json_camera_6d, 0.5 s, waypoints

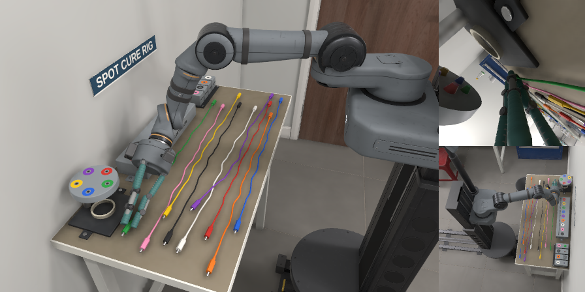R -216 178 770, -27 87 -40, 14 45 88, 16. Base. Camera 632, -1 -80 -61
{"arm": {"position": [-0.216, 0.178, 0.770], "rotation": [-0.951, -0.183, 0.250, 0.145, 0.451, 0.881], "gripper": 0.016}, "base": [0.000, 0.000, 0.000]}

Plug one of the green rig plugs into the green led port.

{"arm": {"position": [-0.182, 0.145, 0.719], "rotation": [-0.952, -0.182, 0.246, 0.143, 0.445, 0.884], "gripper": 0.006}, "base": [0.000, 0.000, 0.000]}
